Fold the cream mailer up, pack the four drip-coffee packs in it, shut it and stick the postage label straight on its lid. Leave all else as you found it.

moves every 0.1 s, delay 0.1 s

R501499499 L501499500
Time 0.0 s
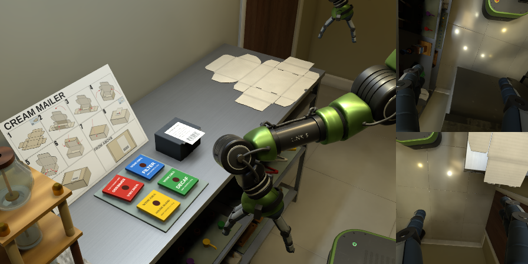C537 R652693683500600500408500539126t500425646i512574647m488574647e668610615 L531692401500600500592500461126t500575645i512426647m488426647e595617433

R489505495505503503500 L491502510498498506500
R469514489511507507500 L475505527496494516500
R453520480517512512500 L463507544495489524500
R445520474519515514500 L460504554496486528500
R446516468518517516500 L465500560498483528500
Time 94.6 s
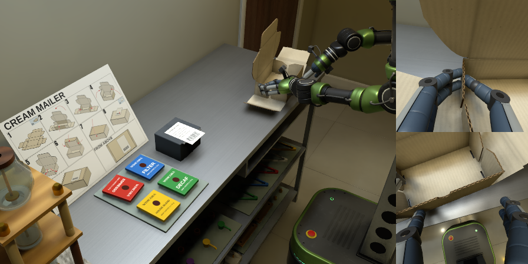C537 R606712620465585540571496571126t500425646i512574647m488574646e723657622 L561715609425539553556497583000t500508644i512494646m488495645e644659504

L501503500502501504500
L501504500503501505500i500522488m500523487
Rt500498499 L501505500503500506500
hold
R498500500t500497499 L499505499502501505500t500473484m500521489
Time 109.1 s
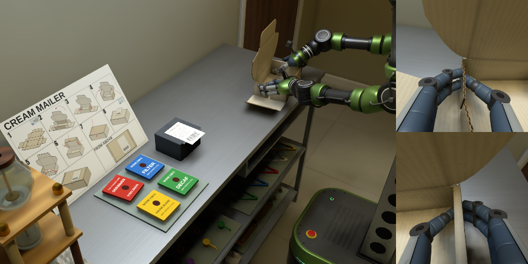C537 R582720659434565538548497588005t500485645i512508646m488508646e699663610 L560715609424537553556497583000t500508644i512494646m488494646e644659505

R499500501 Lt500528506i500482505m500481505
L499504501t500531506i500479505m500479505
Lt500532503i500478504m500478504
R499500501500500500500 Lt500530499i500478502m500478502
Lt500524498i500477500m500477500
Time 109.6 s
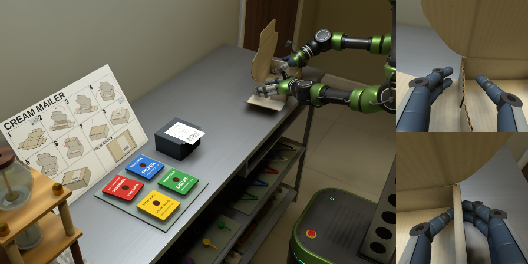C537 R582720659434564538548497588005t500485645i512507646m488508646e699663610 L560715609424538554557496582049t500539649i512473651m488472651e644659505

Lt500518499i500477499m500477499
Lt500513499i500477497m500477497
Lt500512498i500480496m500480496
Lt500509498i500484497m500484497
Lt500506498i500489498m500489498
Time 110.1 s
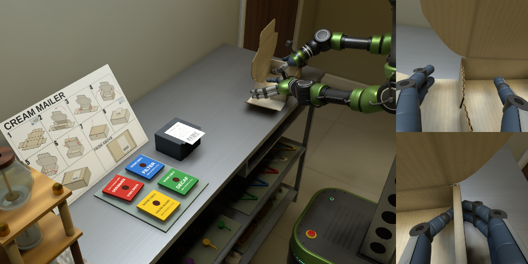C537 R582720659434565538547497588005t500485645i512507646m488507646e699663611 L560715609424537554557497582112t500569647i512440650m488439650e644659505

Li500492498m500492498
Li500495499
Rt500504499i500497499m500497499 L499502501
Rt500501500i500499500m500499500 L500492501498501500500
R500500500t500499500i500501500m500501500 L500479501494501496500m500499500
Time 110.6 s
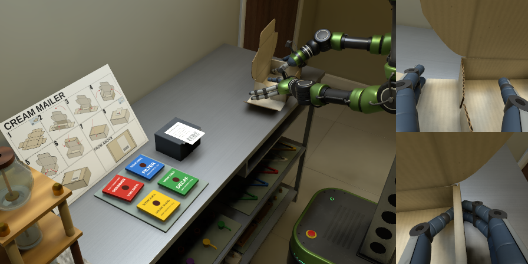C537 R582720659434565538548497588006t500485645i512507646m488507646e699663611 L560715609424538554557497582126t500575645i512427647m488427647e644659505

Rt500498500i500502500m500502500 L498467498491501494500
Rt500497500i500504500m500504500 L494465488488500490500
Rt500496500i500505500m500505500 L488469475485500487500
R504499496498499498500t500488499i500515500m500515500 L480476460483501486500
R506498494496498495500t500484500i500520500m500520500 L473483449482502486500
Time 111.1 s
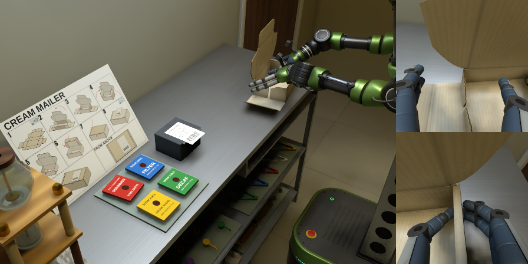C537 R582720659434565538548497588013t500481646i512511646m488511646e699663611 L559704606431554549558501581126t500575645i512426647m488426647e647659505

R507497493495498493500t500489500 L470488443482503485500
R508497492495499492500t500495500 L468491442483503485500
R508497491495500490500 L467495442486503488500
R510499489495501488500 L466500443490504492500
R510500488496502484500 L465507444496506498500
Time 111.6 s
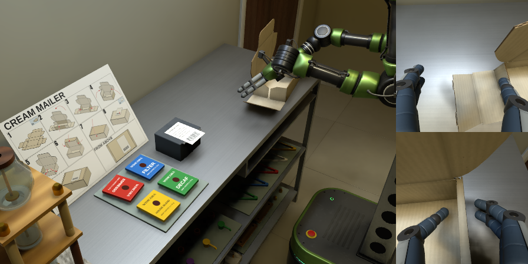C537 R585719656440574532546499589045t500468645i512530646m488530647e699663610 L546699582448578535563508577126t500575645i512426647m488426647e645661519

R511502486496503481500 L464514448502508503500
R511503485496503480500 L467527456505509505500
R512504486497504481500 L472539467506510505500
R509506491498503487500 L482551483505510504500
R505507496 L491554496504509503500
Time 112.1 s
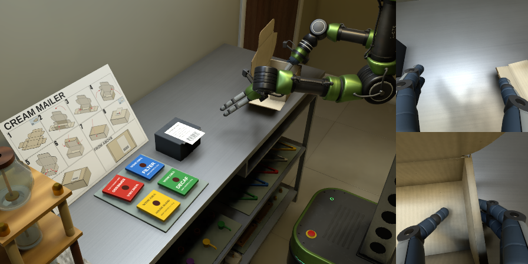C537 R590721650463589529548492587046t500468645i512531646m488531646e697663613 L531707561451576542572508569126t500575645i512426647m488426647e632663526

R502506499 L498538502502506501500
L501518502
R503505500
L501500501
hold
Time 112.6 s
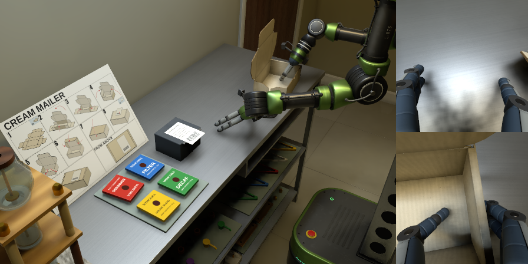C537 R590721649468591528549490587045t500469645i512531646m488531646e696663614 L529722560453574549577507563126t500575645i512426647m488426647e626663526

Rt500498501
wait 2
Rt500498502
hold
L501499501
Rt500497501
hold
Lt500499500i500501500m500501500
L507500510t500495500i500505500m500505500
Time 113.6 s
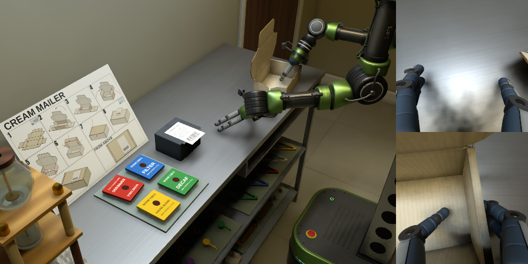C537 R591721649468591528549491587045t500469646i512531646m488531646e696663614 L529722561453574549577507563126t500575645i512426647m488426647e626663526

L515500526t500495500
L522500538500499500500t500495500i500504500m500505500
Rt500496501 L523500541t500496500i500504500m500504500
L521500537t500495501i500503501m500503501
L518500532t500487503i500510502m500510502
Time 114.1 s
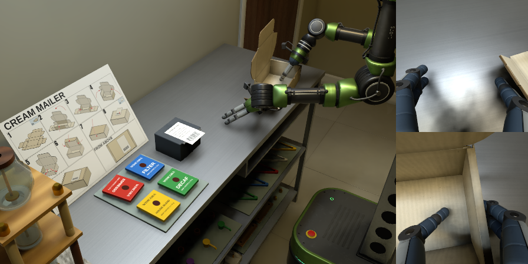C537 R591721649468591528549491587045t500468646i512531646m488531646e696663614 L536722573453574548577508564117t500568646i512433647m488433647e632663525

L513499522t500479503i500516503m500516503
Lt500483502i500513502m500514502
Rt500496500 L503500504t500510497i500494498m500494498
Lt500519496
Lt500522495
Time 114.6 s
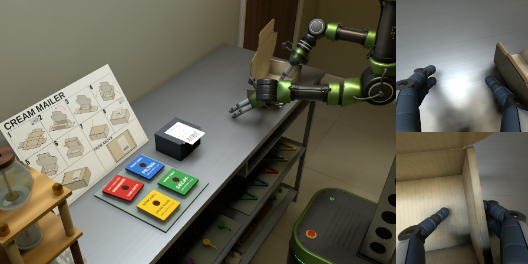C537 R591721649468591528549491587045t500468645i512531646m488531646e696663614 L540722580453574548577507564097t500556648i512442649m488443649e635663524

Lt500514495
Rt500496501 Lt500509496
Lt500506498
hold
Lt500501500
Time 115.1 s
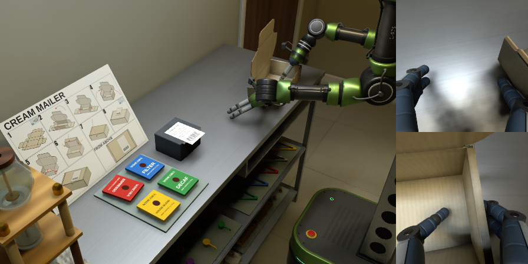C537 R591721649468591528549491587045t500468645i512531646m488531646e696663614 L540722581453574548577507564121t500573643i512435647m488435647e635663524

Lt500499500
Rt500495502 L503498503500499500500t500492502i500504500m500505500
L508495507501496500500t500491502
L511490511501494499500t500492502
L513484513502493498500t500494501i500504500m500504500
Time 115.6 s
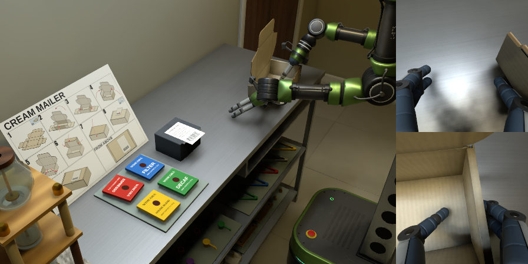C537 R591721649468591528549491587045t500468646i512531646m488531646e696663614 L541721582452574548575507565109t500565646i512438647m488439647e636663523

L512481514502493497500t500496500i500504500m500505500
L512480515503493497500t500497499
L512481516503494497500t500497499i500504500m500505500
L513482517504495497500t500497500i500504500m500505500
L514484519505495496500t500496500i500504500m500505500
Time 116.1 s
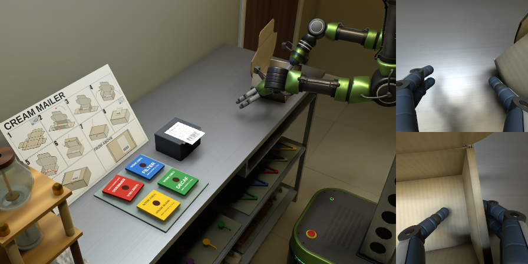C537 R591721649468591528549491587046t500468646i512531646m488531646e696663614 L546714587451574546569502572097t500557646i512443647m488444647e642662520

L515487520505496496500t500496500i500504500m500505500
L514487521505496496500t500497500i500504500m500505500
L513487520505496496500t500497500i500504500m500505500
L513487520506496496500t500496500i500504500m500505500
L513489520506496497500i500504500m500505500
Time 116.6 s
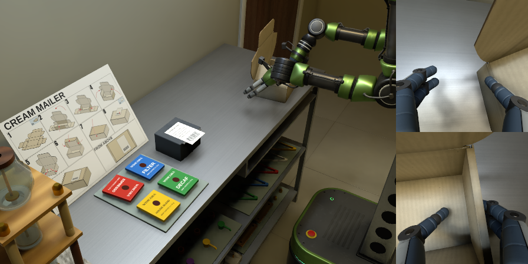C537 R591721649468591528549491587046t500468646i512531646m488531646e696663614 L552707597452574547563492577081t500549646i512449647m488452647e644661517

L514492521506496497500t500496499i500504500m500505500
L515496522506496497500t500495500i500504500m500505500
Rt500493500 L515499523506497497500t500495500i500505500m500505500
L513502523505500497500t500496501i500505500m500505500
Rt500493500 L511504521503502498500t500496501i500505500m500505500
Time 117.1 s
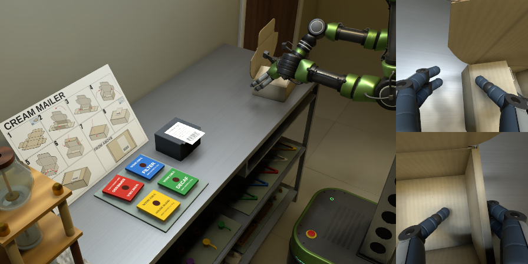C537 R591721649468591528549491587046t500469645i512532646m488531647e696663614 L558704606453572551558482579057t500531645i512455647m488459647e644661513

Rt500493501 L509504519t500496501i500505500m500505500
L509504517500500500500t500496500i500505500m500505500
L508506514498499501500t500495500i500505500m500505500
Rt500493502 L507509511496497502500t500495500i500505500m500505500
L503514507495495503500i500505500m500505500
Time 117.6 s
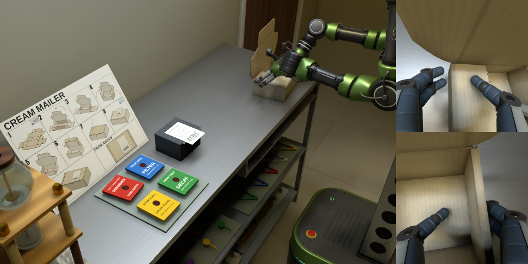C537 R591721649468591528549490587046t500468645i512531646m488531646e696663614 L562706614453572552558481579042t500523645i512462647m488466647e641661512

L500519504493493504500t500496501i500505500m500505500
L498522501492492504500t500496501i500505500m500501500
L497523500491491504500t500496500i500505500
L496522499492492504500t500501500i500505500m500499500
L495519499493493504500i500506500
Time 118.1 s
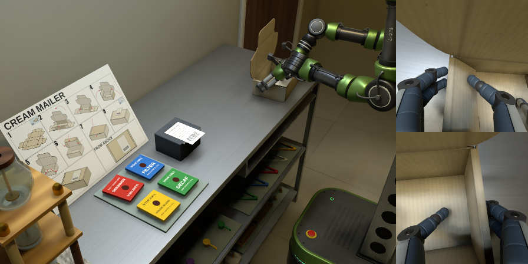C537 R591721649468591528549491587046t500468645i512531646m488531646e696663614 L562714615444574538550493587032t500518646i512468647m488469647e638662512

L494515499495495503500i500506500
L494510498i500506500
L493506498i500506500
L493502497i500506500
L495500497i500506500
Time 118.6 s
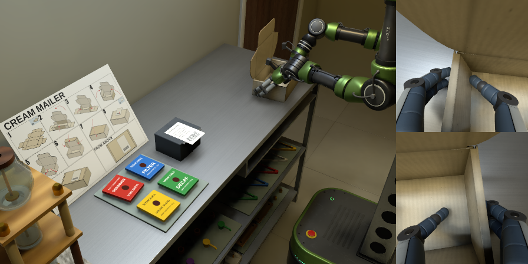C537 R591721649468591528549491587046t500468645i512531646m488531646e696663614 L559720614440574530545499589032t500521646i512477647m488468647e635662513

L496499496i500506500
L497499495i500506500
L497498495i500506500
L498498496500500501500i500506500
L498498497501500502500i500501499m500501500
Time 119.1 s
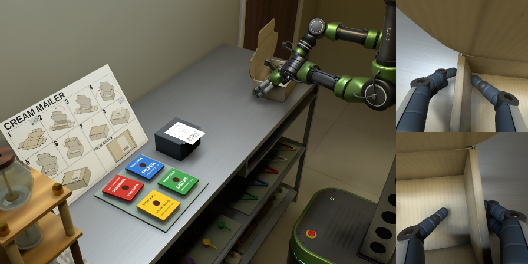C537 R591721649468591528549491587048t500467646i512531646m488531646e696663614 L558719613440574530545499589030t500523646i512484647m488468647e636662513

L499499498501500503500t500486495i500508496m500509498
Rt500496501 L499500499501500503500t500475489i500516493m500518496
L500500499501500503500t500467483i500522490m500524493
Rt500498501 L500500499501500503500i500523489m500518494
Rt500499501 L500500499502500503500t500472486i500526488m500511496
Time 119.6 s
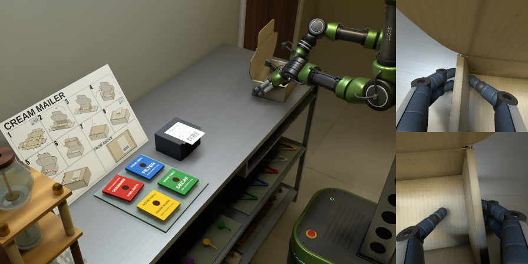C537 R591721649468591528549491587049t500465646i512531646m488531646e696663614 L557719612437571531545500590013t500515643i512485646m488484643e636662513

Rt500499501 Lt500479490i500527487m500510496
Rt500499500 L502500500501500502500t500484493i500527487m500511496
Rt500500501 L502500500501500502500i500527487
hold
Lt500483492i500528486m500511496
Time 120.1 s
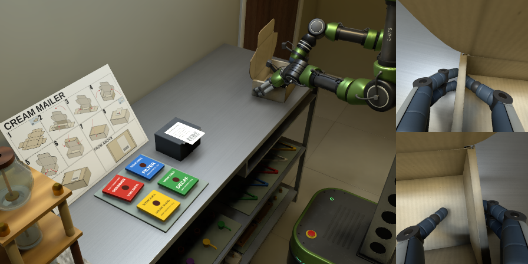C537 R591721649468591528549491587048t500466646i512531646m488531646e696663614 L557720612435568532544500590003t500508641i512488646m488487642e637662512

Rt500501500
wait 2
Rt500501500
hold
Rt500502500
Lt500484492i500528485m500512495
hold
Rt500502500
Rt500503500
L501500501500501501500
L500501501501502503500
L500501501502502505500
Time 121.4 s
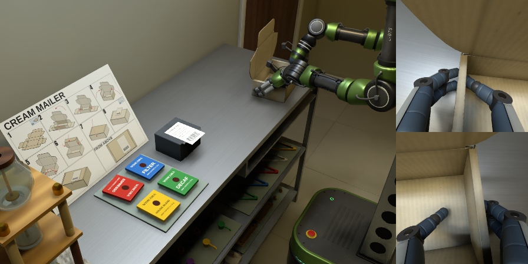C537 R591721648468591528549491587047t500467645i512531646m488531646e696663614 L557719612434568533544499590003t500508642i512489646m488487643e637662511

L500502500503502506500
L500504500503501506500t500484493i500529484m500512494
L500505500502501505500
Rt500503500 L501506499501500504500
hold
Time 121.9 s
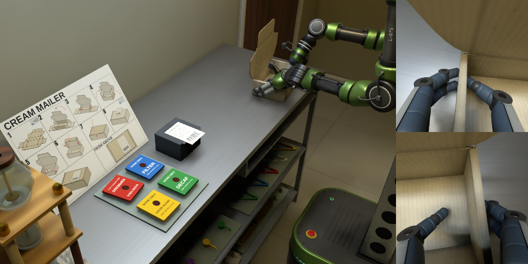C537 R591721648468591528549491587047t500467645i512531646m488531646e696663614 L557720612431562536546499589003t500509642i512489646m488488642e638661510

hold
L501506500501501503500
hold
Rt500504501 Lt500478487i500523488m500507497
hold
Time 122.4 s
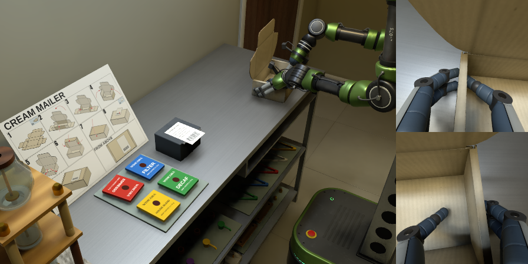C537 R591721648468591528549491587047t500467645i512531646m488531646e696663614 L557720612431562536546500589003t500509643i512489646m488488642e638661510

Lt500481489i500522490m500505499
Rt500504500 Lt500487493i500518492m500502500
Lt500491496i500514494m500498501
L501507499501500504500t500494497i500512495m500497501
L502509499t500495499i500511496m500495502
Rt500504499 L502510499502500505500t500496499i500509497m500495502
L503511499t500497500i500508497m500495502
L503511499t500497499
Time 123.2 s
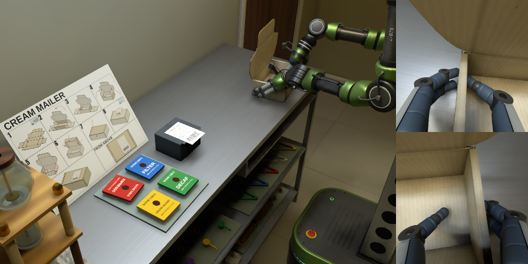C537 R591721648468591528549491587046t500468646i512531646m488531646e696663614 L557720612430562536545500589007t500510643i512489647m488483644e638661510

L503512500t500497499i500507497
Lt500497499i500506498m500498500
L504511500t500497499
Rt500502500 L503508501504500500500t500496499i500507498m500499500
L502504501503500499500
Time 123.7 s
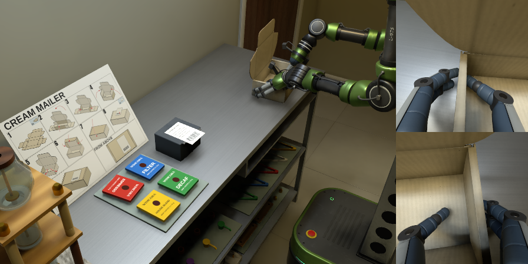C537 R591721649468591528549491587045t500469645i512531646m488531646e696663614 L557720612429561535546503589010t500512644i512489647m488479645e637661510

Rt500501500 L501501502502500497500
L501499502502501497500
Rt500500501 L500497502t500496499
Rt500499501
hold
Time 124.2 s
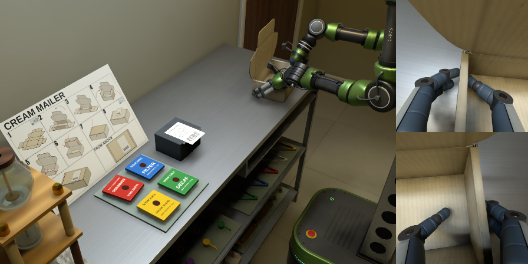C537 R591722648468591528549491587043t500471645i512531646m488531646e696663614 L557720612433565534546500589011t500512644i512489647m488479645e637662511

Rt500497501 Lt500498499i500506498m500499500
Lt500499500i500505499m500498501
R501504501t500495501i500501500m500501500 Li500504499
R501499501t500495502 Lt500499500i500502499m500501500
R502494500t500494502 Lt500500499i500500499m500501499
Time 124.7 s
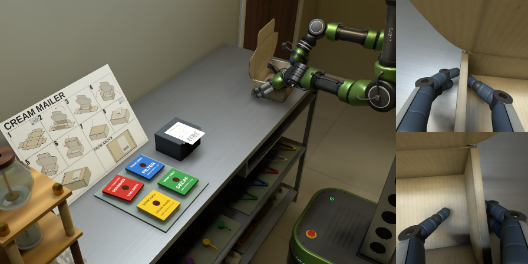C537 R591721649468591528549491587044t500470645i512532646m488532646e696663614 L557720612432564535546500589012t500512645i512489648m488477646e638662511

R501488500 Lt500502499i500498499m500499499
R502484500500499501500t500498500 L501499499t500504500i500497500m500496500
R503478500500499502500t500501499 L504492498t500505500i500496500m500495500
R505474500499499504500t500502499 L507484496500500499500t500514501i500484500m500487501
R506470500499499505500 L513474492498500496500t500522501i500477499m500479501
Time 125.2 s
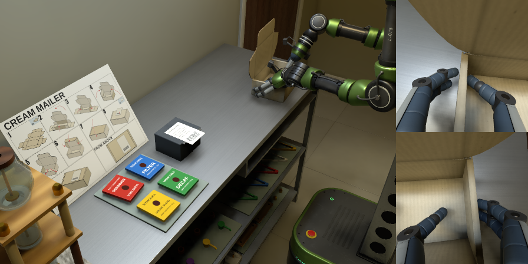C537 R592715649467590528548491587049t500466646i512532646m488532646e697663613 L557718612432564535546500589020t500517644i512485647m488475645e638661510

R507469500498499506500 L517467488496500493500t500527501i500472499m500473501
R507469500498498505500 L521462486494500489500t500529500i500471499m500471500
R507469500499499505500 L523460484493500487500t500522500i500478500m500480500
R506469500499499505500 L524458483493500486500i500487500m500491500
R506471500499499505500 L523460482493500486500m500501500
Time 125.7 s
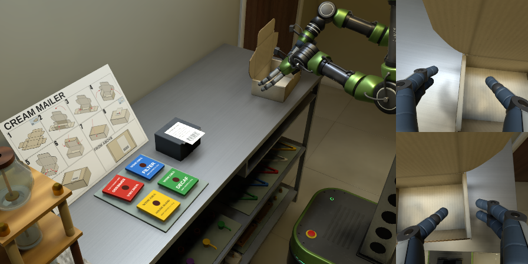C537 R594701649460588525547497588048t500467646i512532646m488532646e700662611 L566703607442575531546500589092t500553646i512448647m488440647e641660505

R505480500499499504500 L517472487495500490500m500505500
hold
Lm500503500
hold
hold
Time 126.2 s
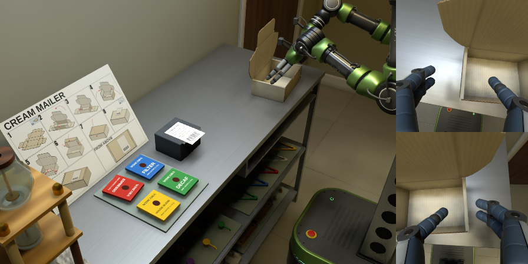C537 R595695649456587523546500589048t500467646i512532646m488532646e702662609 L571695603450583526546500589094t500556646i512446647m488444647e642659504

hold
hold
R501499500
R502499500
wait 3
B500501500
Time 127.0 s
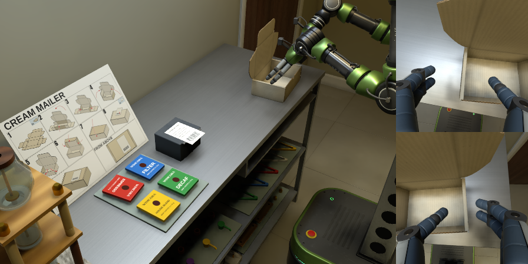C537 R596695649456587523546500589048t500467646i512532646m488532646e702662609 L571695603450583526546500589094t500556646i512446647m488445647e642659504

B500507500
B500520500
B500534500
R497499494 B500546500
B500554501
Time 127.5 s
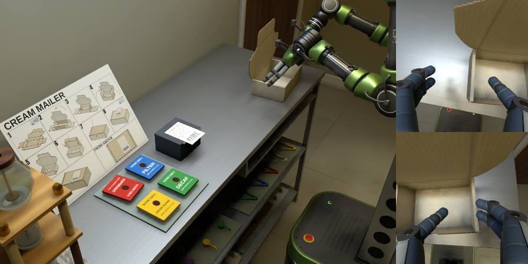C537 R591695642455587523546500589048t500467646i512532646m488532646e698662603 L566695596450583526546500589094t500556646i512446647m488445647e638659498

B500559501
B500558501
B500552500
B500543500
B500533500
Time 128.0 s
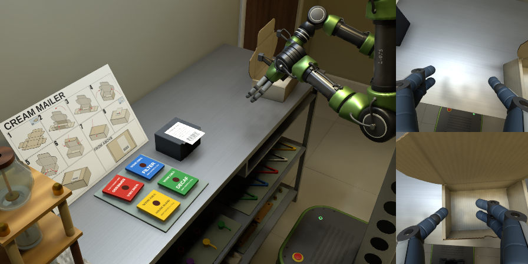C537 R572695615456587524546499589048t500467646i512532646m488532646e681662578 L548695569451583526546499589094t500556646i512446647m488445647e621659473

B500519500
hold
hold
hold
hold
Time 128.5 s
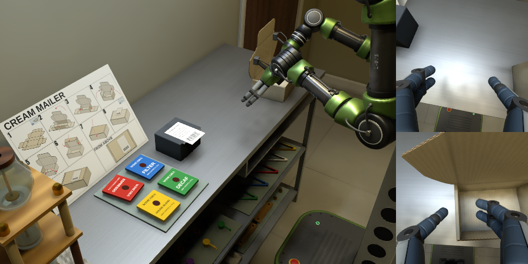C537 R569695611456587523546500589048t500467646i512532646m488532646e675662570 L545695564450583526546500589094t500556646i512446647m488445647e616659465

hold
L499500496
hold
hold
hold
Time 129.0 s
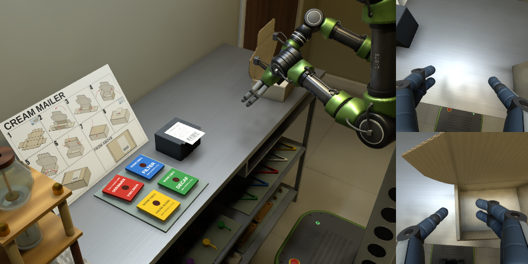C537 R569695610456587523546499589048t500467646i512532646m488532646e675662570 L545695563450583526546500589094t500556646i512446647m488445647e616659465

L476492505502491497500t500503500i500496500m500497500
L450485506504482494500t500510500i500489500m500490500
L430483500505475493500i500490500
L426486489503474493500
L427491477501475494500
